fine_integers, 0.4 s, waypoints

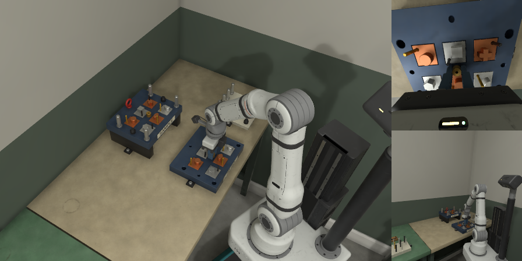R 32 -365 53, 0 0 -100, -92 -38 0, 19. Base. Camera 651 253 1142, -44 -51 -74, -79 61 4
3213,-36451,5316,26097,-17474,-25,1892,0,0,0

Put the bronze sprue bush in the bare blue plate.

3213,-36451,5116,26095,-17571,9,3092,0,-3,-6
